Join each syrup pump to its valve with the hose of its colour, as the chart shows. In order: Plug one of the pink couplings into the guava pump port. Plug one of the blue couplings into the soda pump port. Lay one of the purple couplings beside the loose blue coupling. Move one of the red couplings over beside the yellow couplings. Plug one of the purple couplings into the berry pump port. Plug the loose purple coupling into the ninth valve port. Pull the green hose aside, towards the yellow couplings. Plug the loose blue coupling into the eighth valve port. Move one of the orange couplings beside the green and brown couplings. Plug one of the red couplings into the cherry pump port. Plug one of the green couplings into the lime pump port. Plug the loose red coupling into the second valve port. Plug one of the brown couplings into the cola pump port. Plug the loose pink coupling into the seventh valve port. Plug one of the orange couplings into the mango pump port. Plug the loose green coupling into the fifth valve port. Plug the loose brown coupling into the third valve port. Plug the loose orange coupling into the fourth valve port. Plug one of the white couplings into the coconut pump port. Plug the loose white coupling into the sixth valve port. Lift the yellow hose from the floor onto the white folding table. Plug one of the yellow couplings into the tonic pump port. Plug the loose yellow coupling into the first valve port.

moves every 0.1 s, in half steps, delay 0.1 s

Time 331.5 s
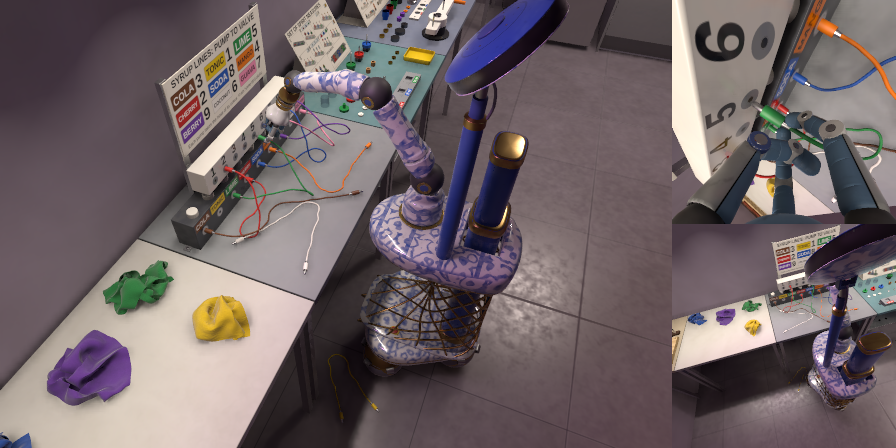C548 R435786612452588494579540453018t500528603i510505646m490505646e530714570

R490500505
R493500504
R494498503
R497496503
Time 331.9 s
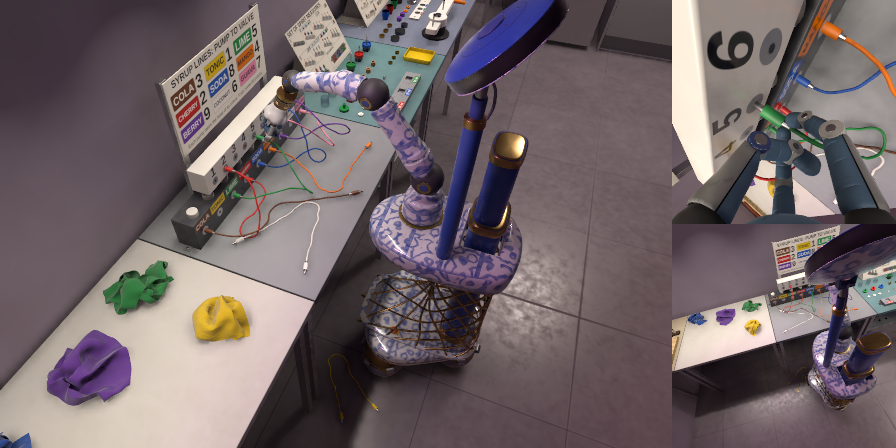C548 R434786613452588494579539453018t500529603i510505646m490506646e528715570

R497494503
R499494501
R499496501
hold
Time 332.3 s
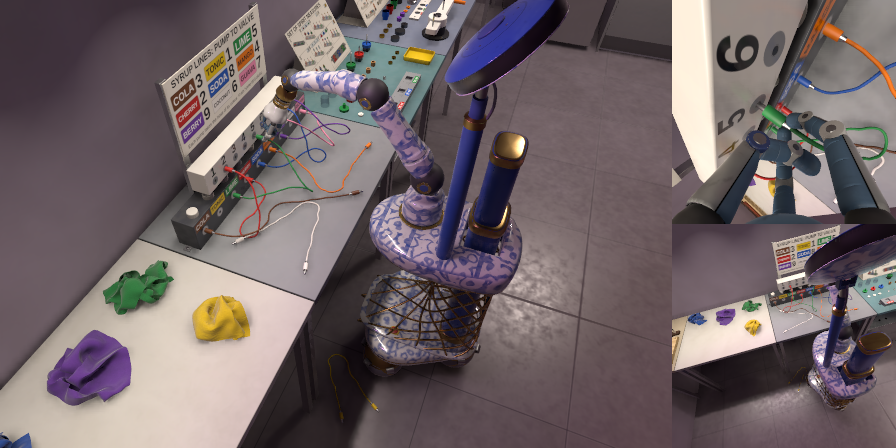C548 R433785613452588493579539453019t500529603i510506646m490507646e528715570

hold
hold
hold
hold
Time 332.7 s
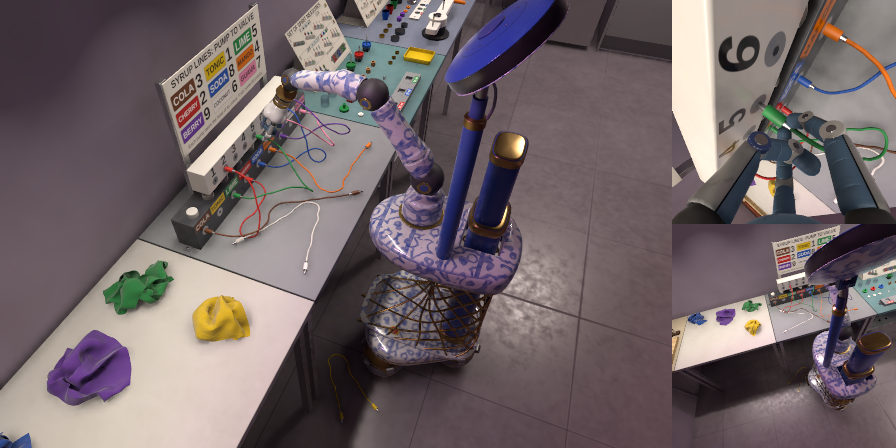C548 R433785613452588494579540453019t500529603i510507647m490507646e528715571

hold
R496496502
R493494504
R489496506
R489498506
R488498508
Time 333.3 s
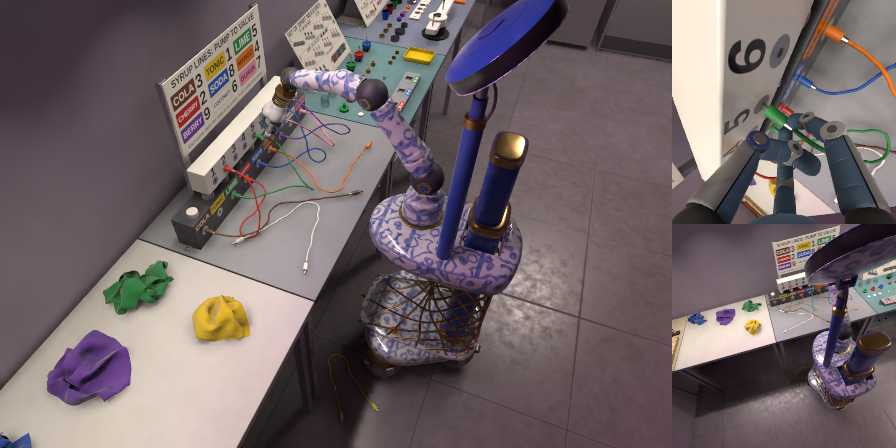C548 R432784614452588493579539453021t500529603i509509647m490509647e527716571

R485500508
R481498509
R476496511
R475498512
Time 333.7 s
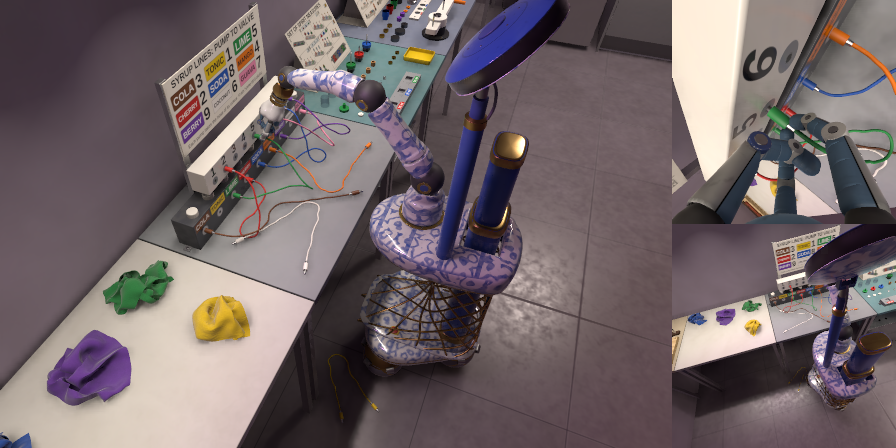C548 R430784615453588493579539453023t500528603i510512647m490511647e525718572

R476500511t500499498i492490495m508490495
R481500509t500500499i492489495m508489495
R486498506i491489495
R487494505t500500501
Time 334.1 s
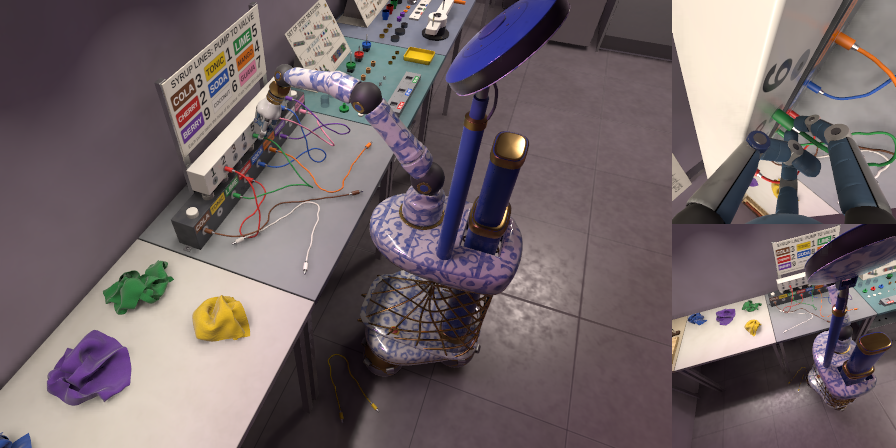C548 R428783616453588493580539453029t500528601i510517648m490517647e523720574

R487494505
R487494505
R492494503
R503502497
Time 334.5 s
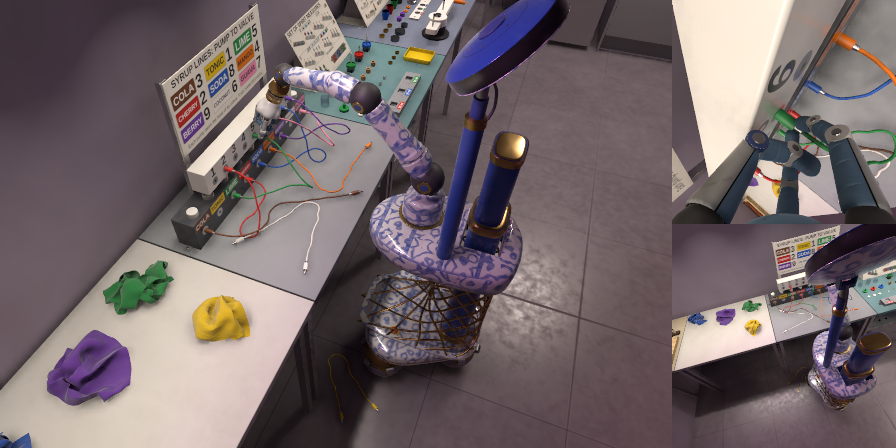C548 R428783616453588493580538453031t500528602i510519649m491518647e522721574

R517510491
R522512488
R519508491i491495495m507497496
R511506494i494502498m506501498
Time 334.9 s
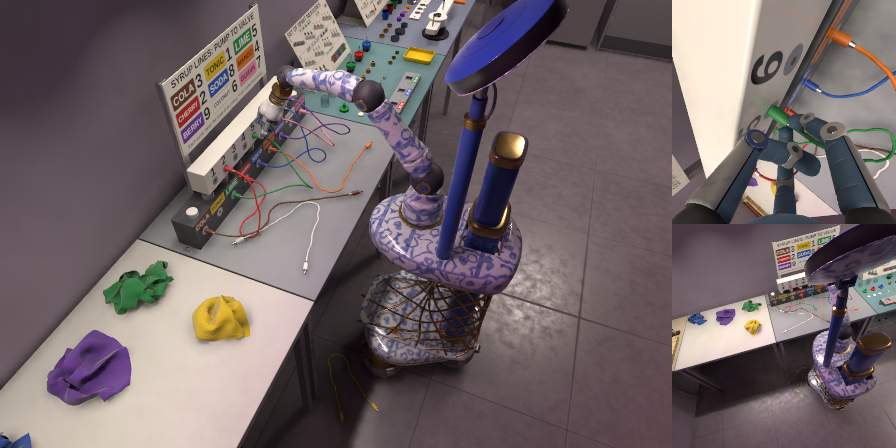C548 R430784615452588494579540453017t500528602i508507646m492507645e526717572

R507502496i494506499m506502498
Rm506501498
Ri495506500
Rt500500498i497505500m506498497
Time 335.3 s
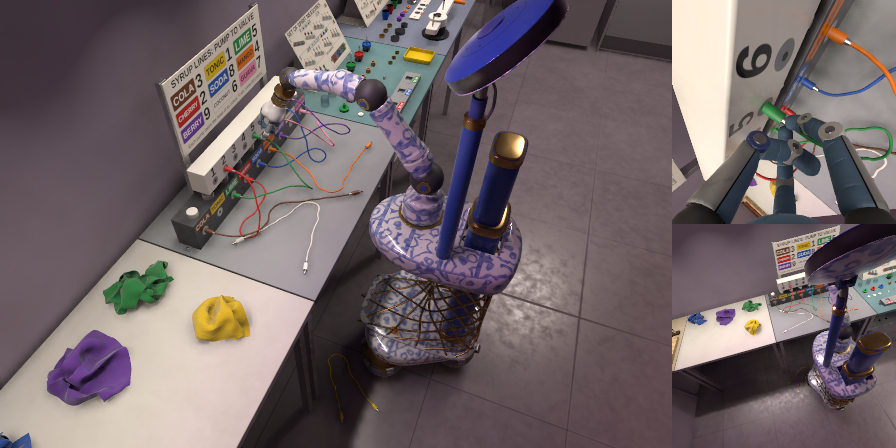C548 R432784614452587494579540453016t500528602i506508646m493507645e527716571

Ri508504500m492505500
Rm492504499
Ri508504499m492504499
Ri506502500m495501501
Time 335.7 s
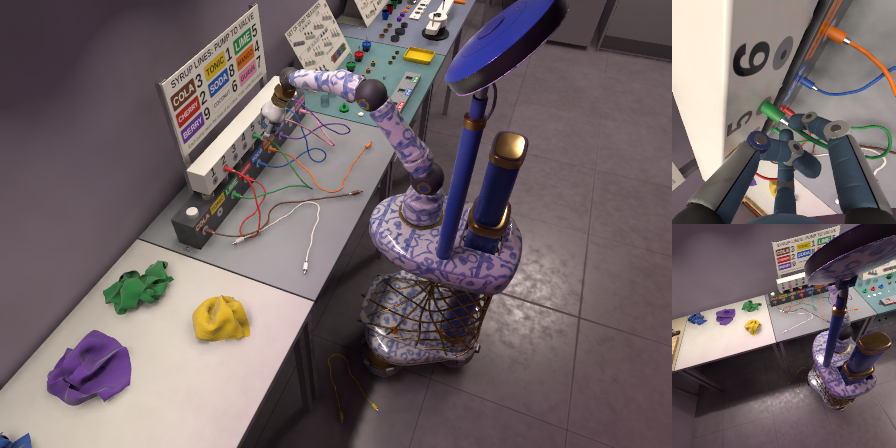C548 R432785614452588494579540453024t500528600i512510646m488510644e527716571

Rt500500501i502499501m498499502
Ri501498501
Rt500500502m500498502
Ri499498500
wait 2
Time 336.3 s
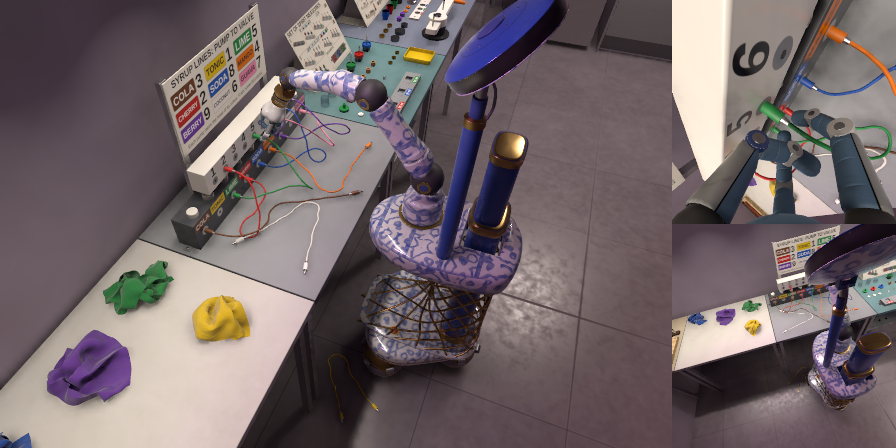C548 R432785614452588494579540453027t500528602i515509646m485509647e527716571

R504494501
R510486501
R520474496
R529466492500496500500
R541466489501486499500
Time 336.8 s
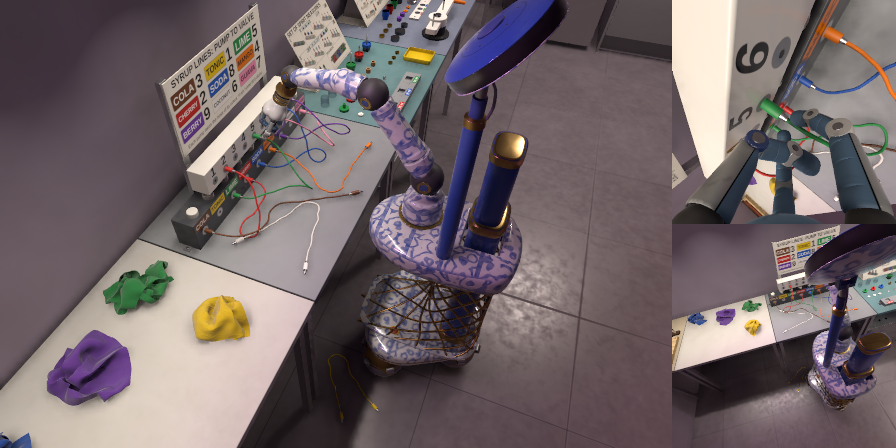C548 R434782614452588494579540453026t500528603i515509646m485509647e529715570

R549472486503474500500
R553484481503458500500
R554494477504444501500
R552510477504430501500
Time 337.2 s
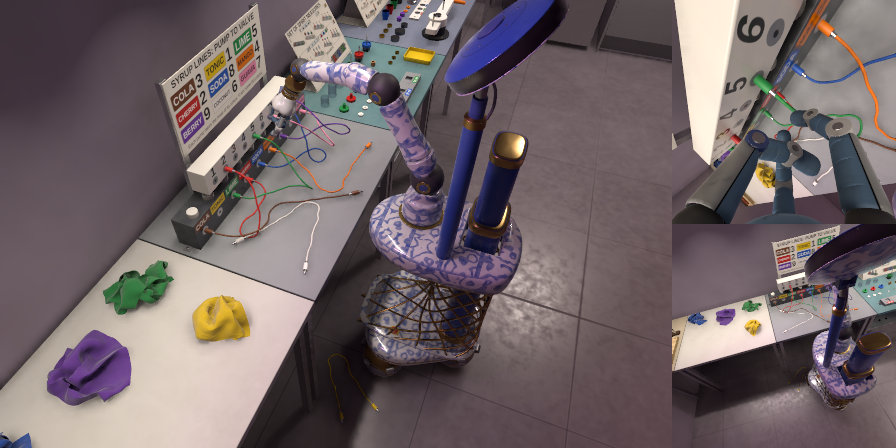C548 R444776610454588487586541469026t500528602i515509646m485509647e537710570

R547522476503420503500
R546528477502414504500
R546528477503412506500
R549528477502412507500
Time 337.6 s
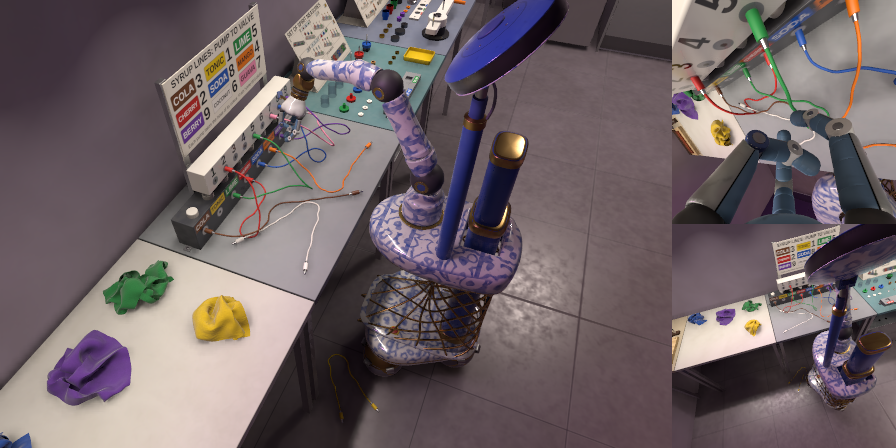C548 R454780605464587467588543519026t500528603i515509646m485509647e539710574

R547530476500410506500
R547532478497412506500
R547536478497412506500
R549538477497412506500
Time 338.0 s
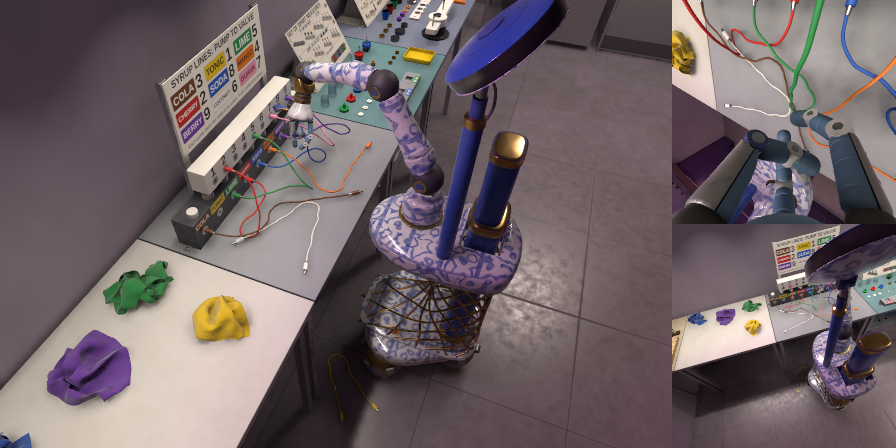C548 R465786599486587452557547568026t500528602i515509646m485509647e536713579

R549540477497410506500
R549540477495410506500
R550540478493410504500
R550538478493412502500
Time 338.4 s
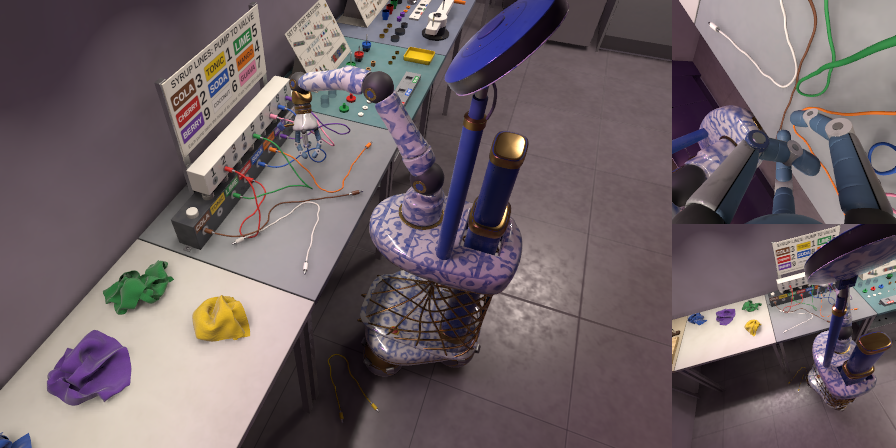C548 R477795594516586451496550586026t500528602i515509646m485509647e531717582

R550538478493412502500
R547536478493412502500
R547534478492410500500
R547532481493412499500
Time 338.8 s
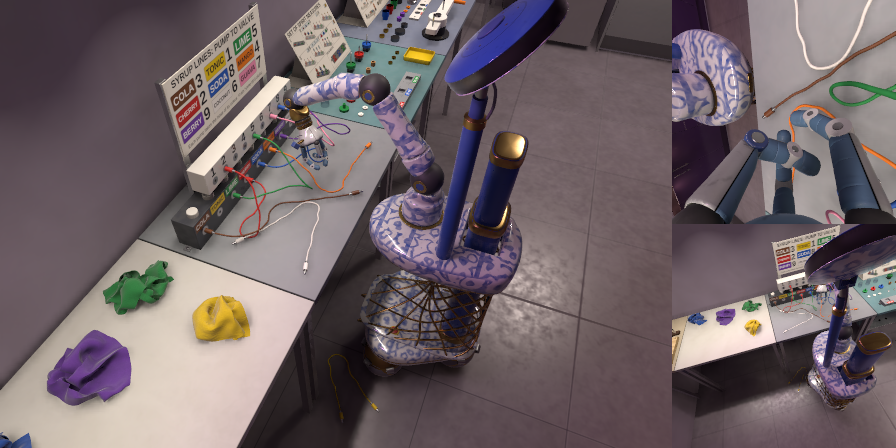C548 R487802590539584463450553568026t500528602i515509646m485509647e530717580

R549534480491410497500
R547534478493412496500
R543534480493416496500
R540536483494428497500e509488481
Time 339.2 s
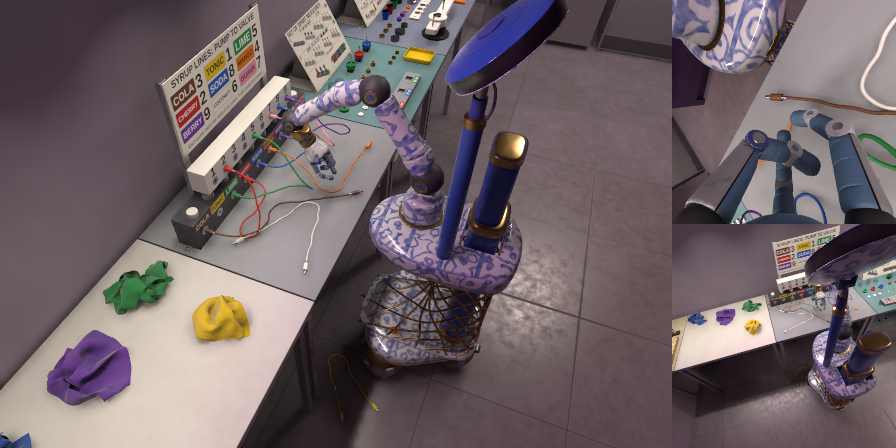C548 R498809586556582489421557522026t500528602i515509646m485509647e530715575

R535538486497440497500
R527538492497458497500
R520538494499472499500
R514536497500486500500
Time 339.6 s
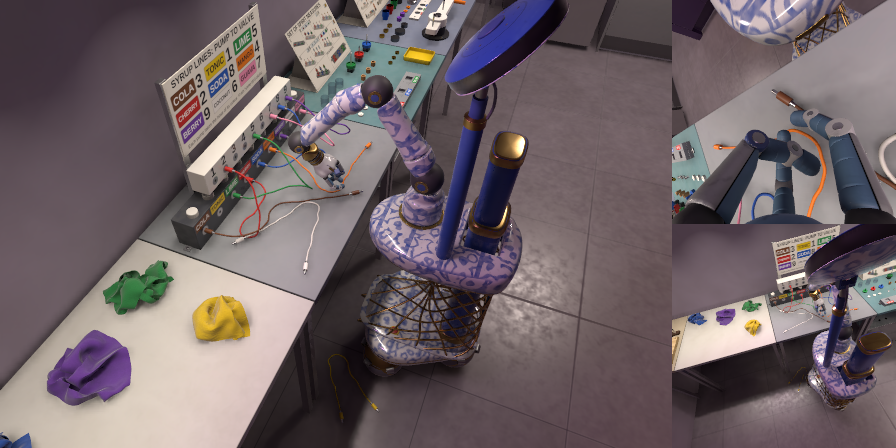C548 R505817584558581512421559485026t500528603i515509646m485509647e531714572

R508530500500494500500
R504522501
R504514501
R503506500
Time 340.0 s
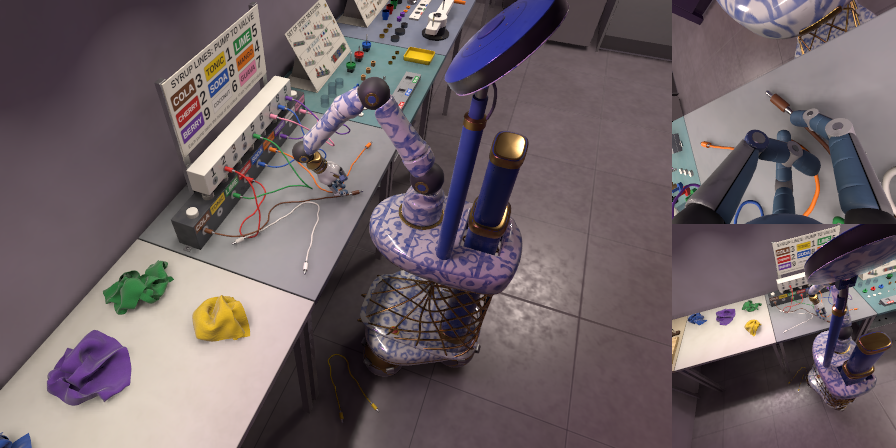C548 R507824584557581515422559479026t500528602i515509646m485509647e529715572

hold
hold
hold
R504504501
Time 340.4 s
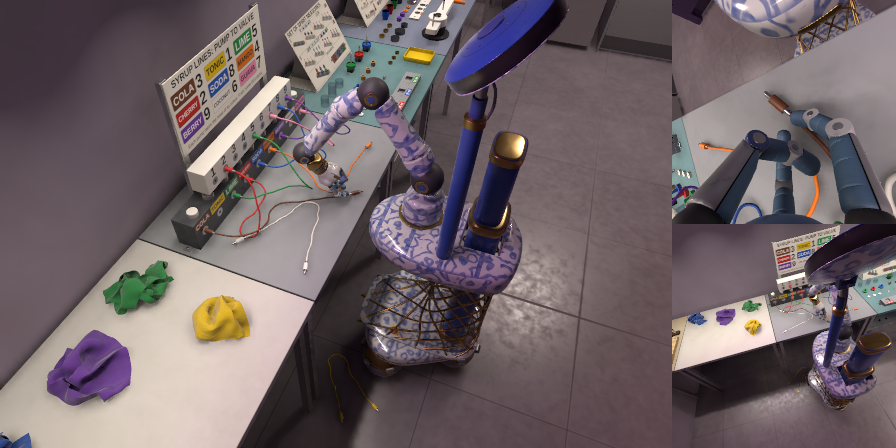C548 R508825584557581515422559479026t500528603i515509646m485509647e528715572

R510508501500502500500
R517514502
R519518504499502501500
R516522504499502501500
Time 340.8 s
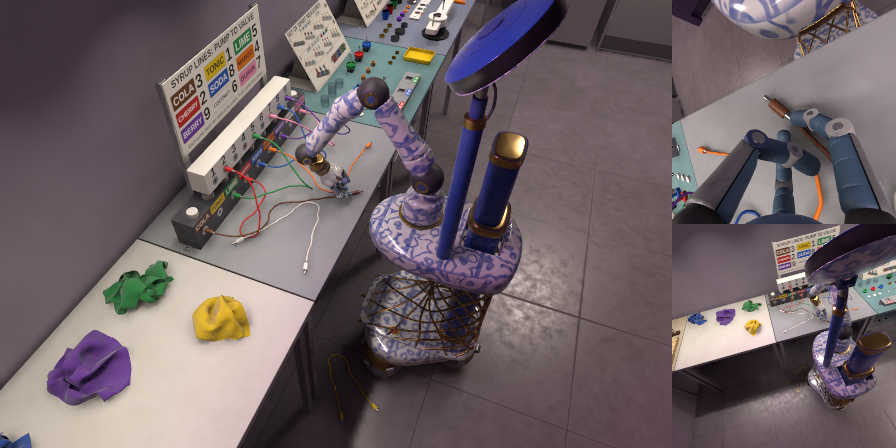C548 R511827585557581515422559480026t500528602i515509646m485509647e529716573

R510520501500502500500
R506516500
R503510500
R501504501
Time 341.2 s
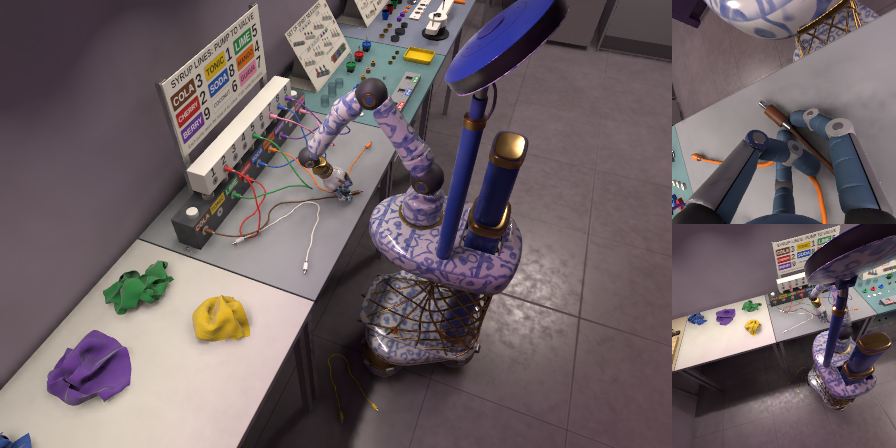C548 R512831585557581514422559481025t500528602i514508646m485508646e527717573

Ri501501501m500502500
R501502501i501502502m500504501
Ri502503502m499505501
Ri492497500m509498500
Ri486494495m514495495
Ri487495495
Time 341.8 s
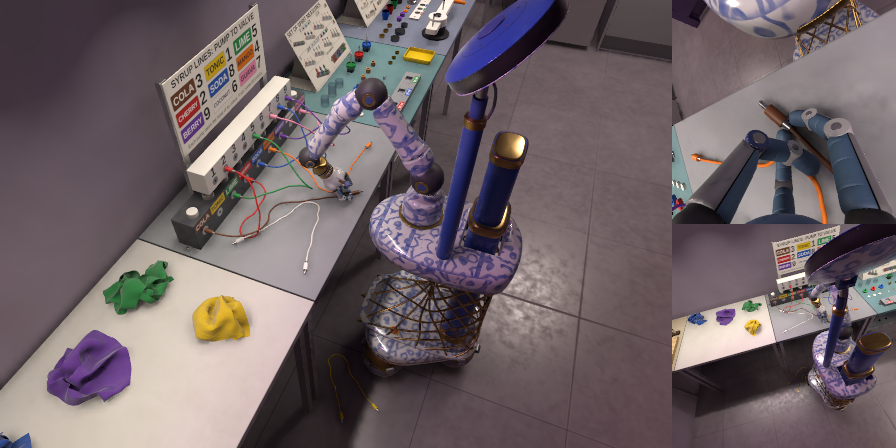C548 R512831585557581514421559481023t500528603i513507647m487507646e527717574

Ri490498496m508499496
hold
Ri491500496
Rt500500498
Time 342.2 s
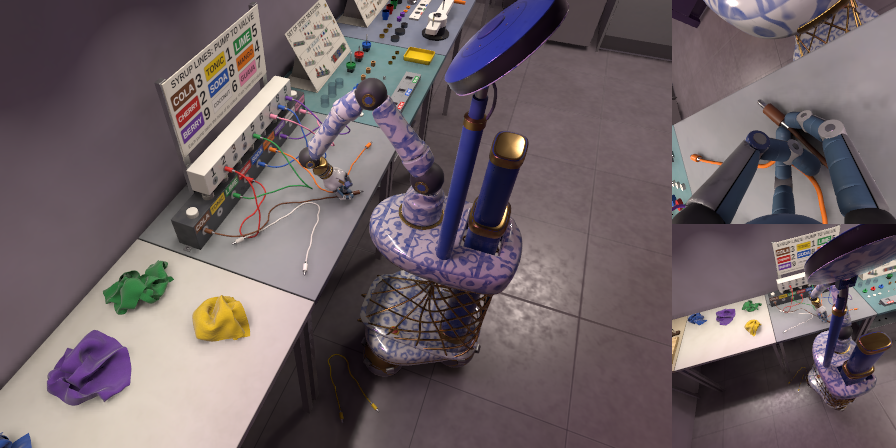C548 R512831585557581514422559481018t500528603i510504646m490505646e527717574

hold
hold
hold
hold
R500490500
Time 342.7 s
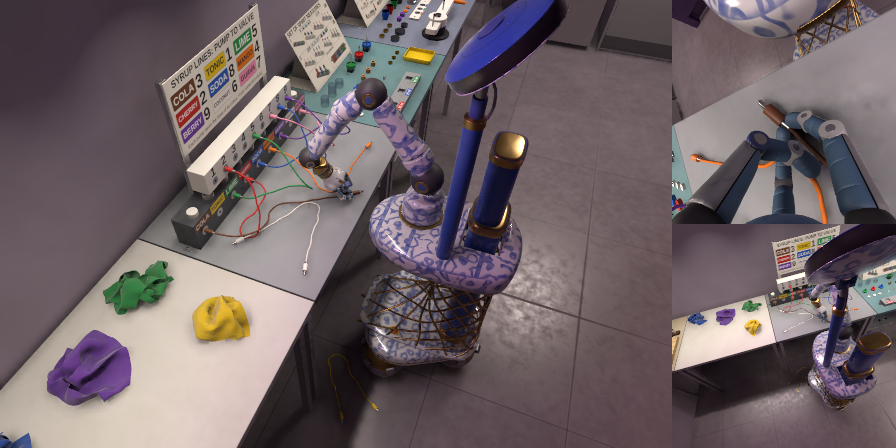C548 R512831585557581514422559481018t500528601i510505646m490505646e527717574

R499478499
R496466496500492500500
R490460490497484500500
R477454481496470499500
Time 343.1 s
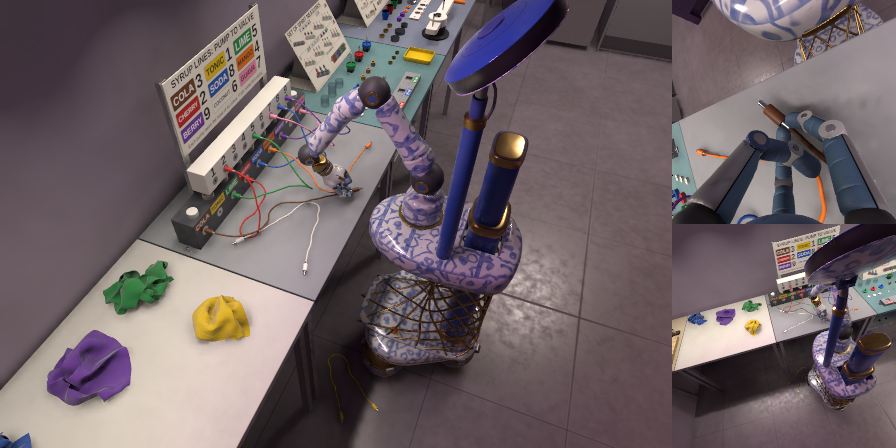C548 R511826584556581516422559478018t500528601i510505646m490505646e529715572

R465454473494454497500
R455462461493438496500
R446470452493426493500
R437478447493416490500
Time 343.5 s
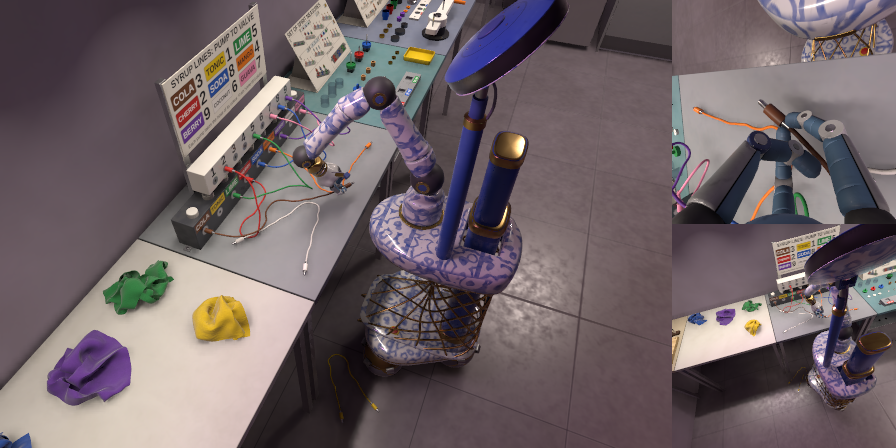C548 R503817578549581532437558448018t500528601i510505646m490505646e532712567

R434482444494412489500
R431482444495412487500
R432480447499412486500
R426474459504412487500
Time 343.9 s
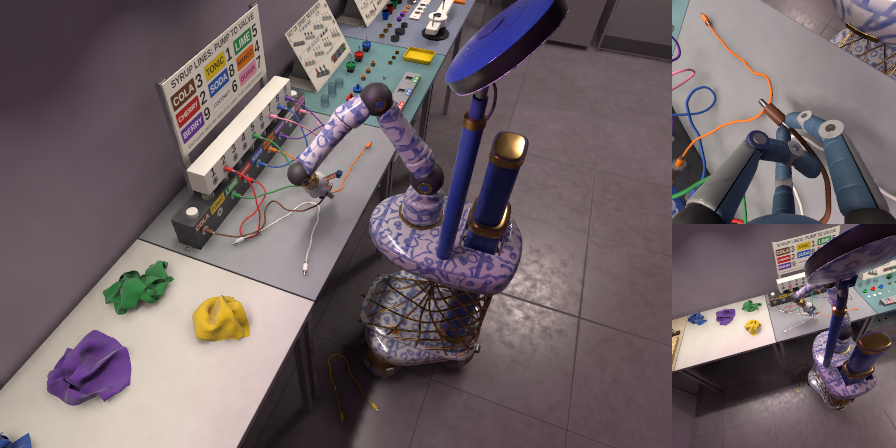C548 R489813567528579554486559420018t500528601i510505646m490505646e530712560

R423468472509414487500
R416458487517416488500e500500492
R410452503521418489500
R405446523521420492500
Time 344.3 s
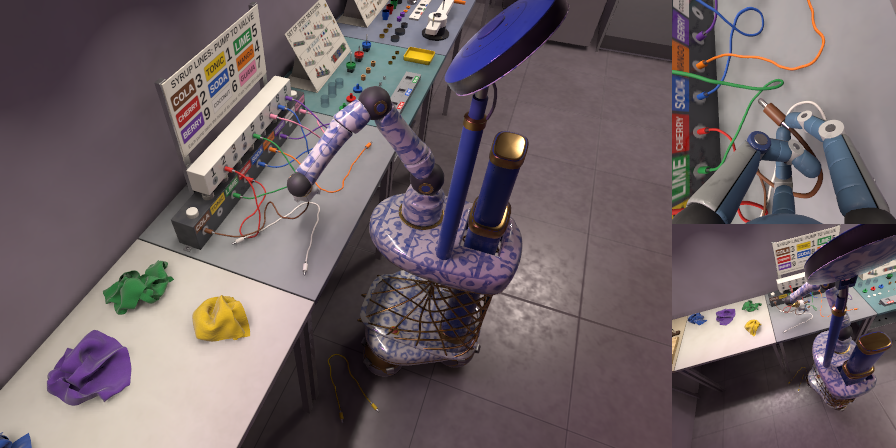C548 R471805563498573568540563434018t500528601i510505646m490505646e528713556

R402440535522422494500
R401438542518428492500
R402440543511436488500
R405448543505448483500
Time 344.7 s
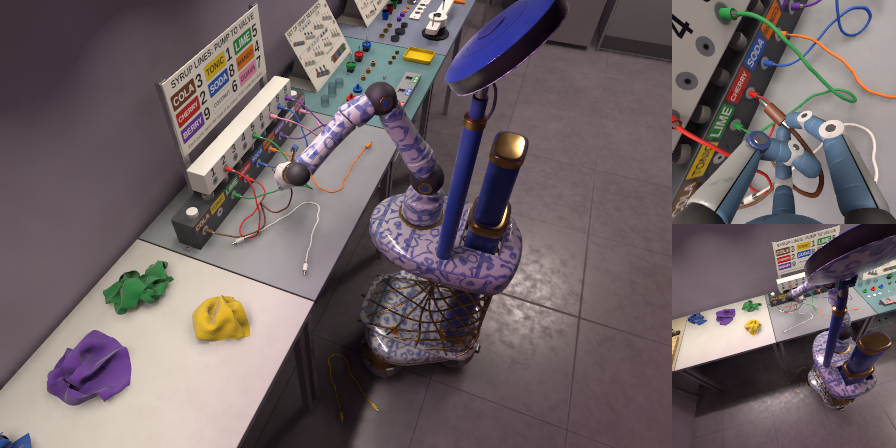C548 R449793570466565568570565472018t500528601i510505646m490505646e533710558

R414458540499462477500
R423472535495478476500
R436482531494492478500
R453494524492500482500
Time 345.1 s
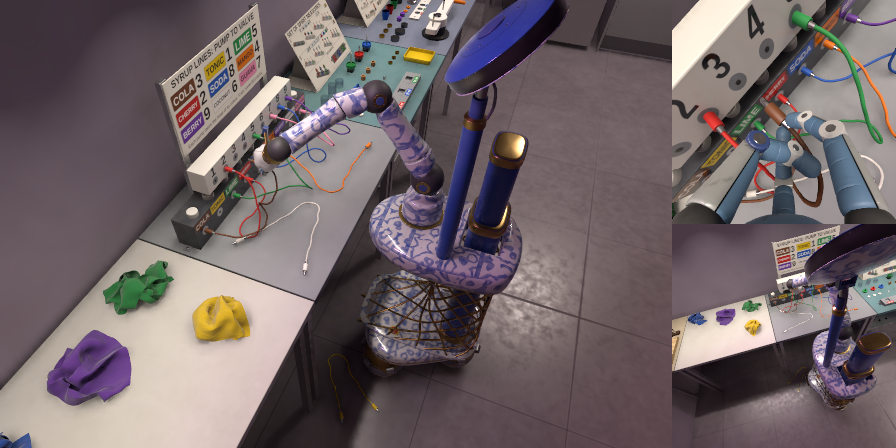C548 R430785577464574557586550490018t500528601i510505646m490505646e527715565

R468500517494504486500
R482500511496504493500
R490500505
R497500503500502500500
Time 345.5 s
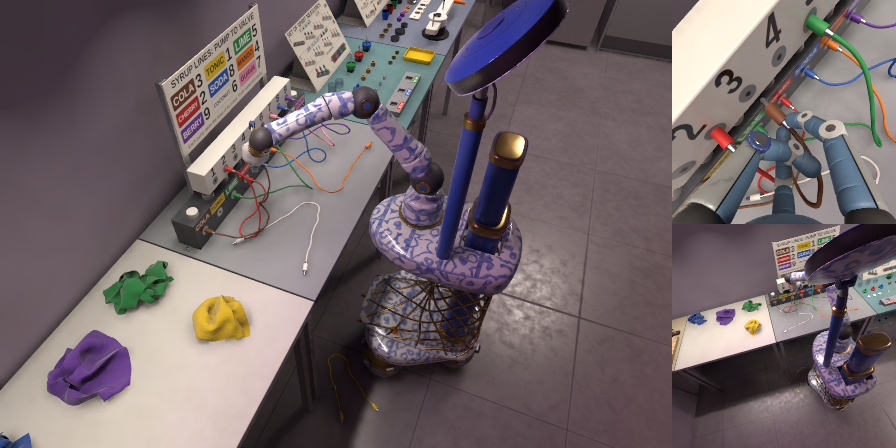C548 R426785580471578555589543486018t500528601i510505646m490505646e521720567

hold
hold
R500500500
hold
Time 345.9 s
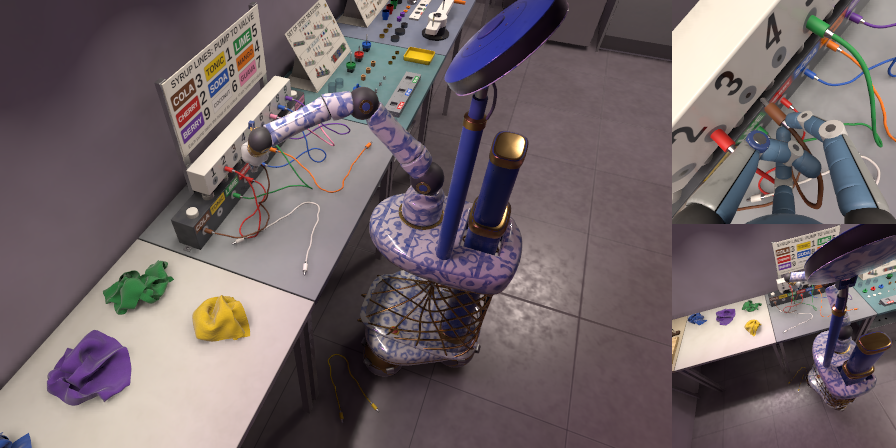C548 R426785580471578556589543485018t500528601i510505646m490505646e521720567

R499500499502494504500
R499500499503488506500
R500500500503486508500
R499502499503488508500
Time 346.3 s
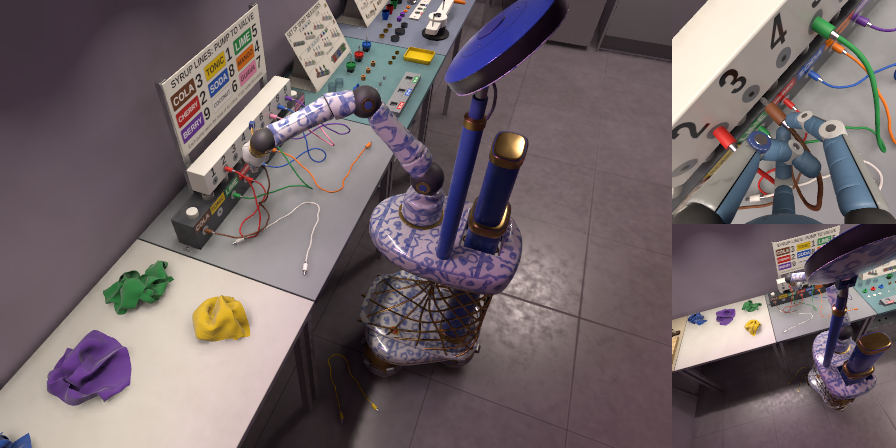C548 R425785580466576555588546491018t500528601i510505646m490505646e522719567

R499500499503492506500
hold
R501500501500498500500
hold
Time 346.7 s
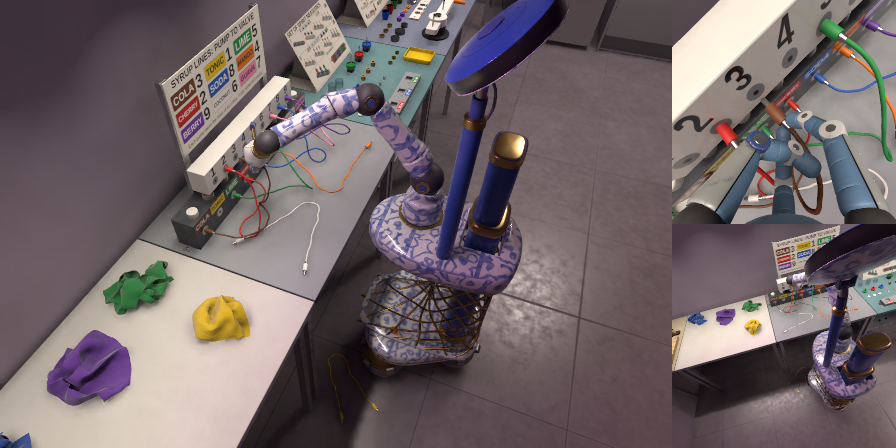C548 R425785579461574554587549496018t500528601i510505646m490505646e525717567

hold
hold
R496498502500500503500
R490496505500498506500
R489496506
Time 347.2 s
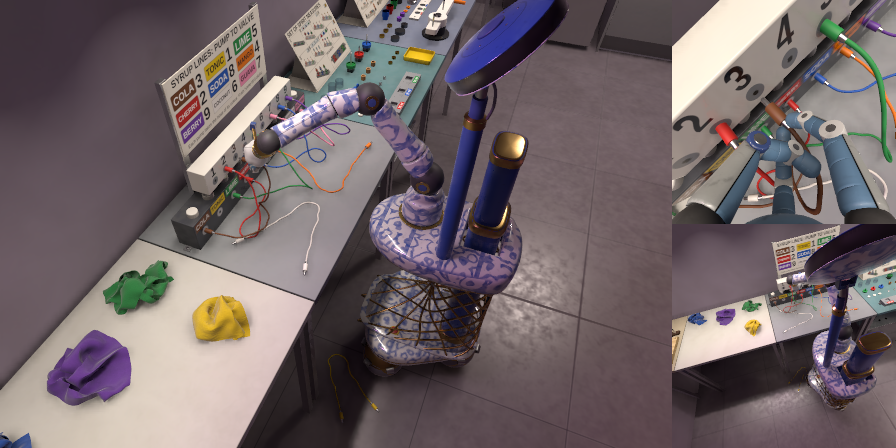C548 R425785580460574554587549496018t500528601i510505646m490505646e525717567

R489498506
R489500503
R489500503
R492500503
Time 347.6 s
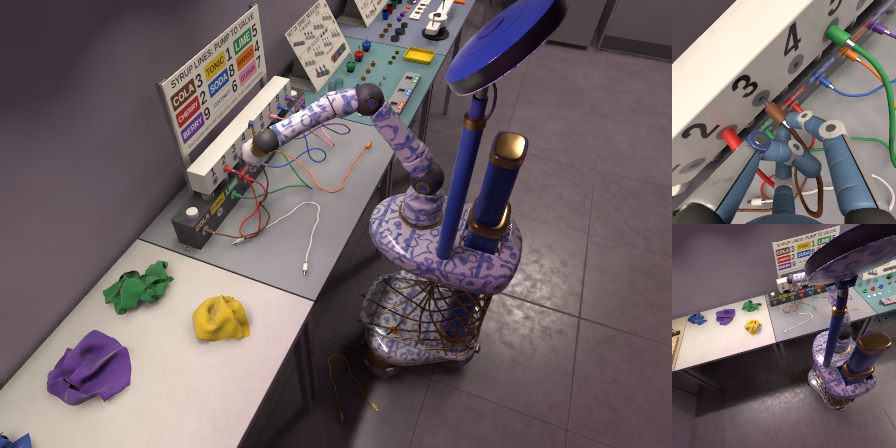C548 R422785581459573554586551497018t500528601i510505646m490505646e524718567

R494498503
hold
R497498503
hold
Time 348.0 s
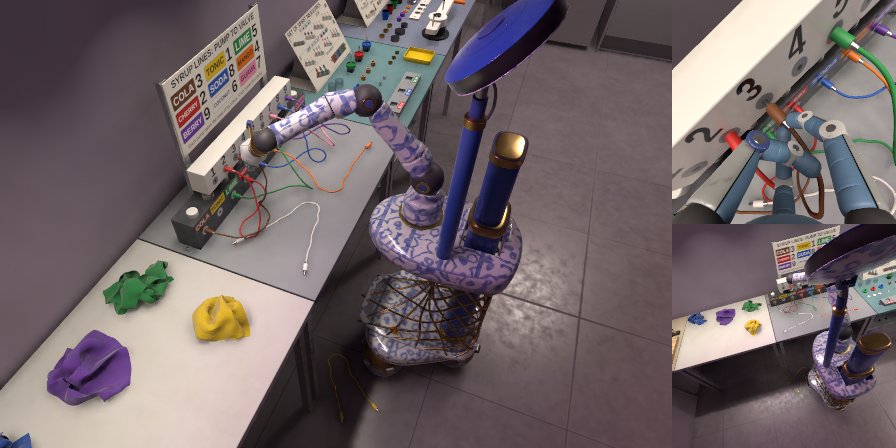C548 R421785581459573554586551497018t500528601i510506646m490505646e523718568

R499500501
hold
hold
R493500502
R490498502
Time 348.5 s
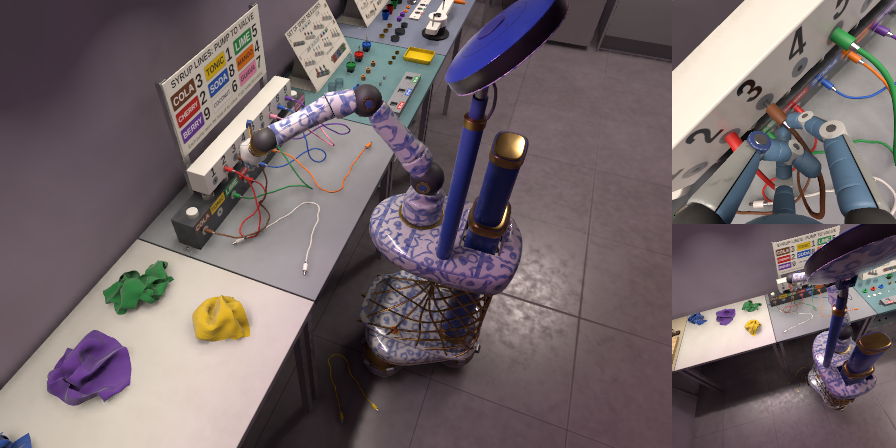C548 R421785581459573554586551497018t500528601i510506646m490506646e523719568

R489498503
R487498505
R486500506
R482498508
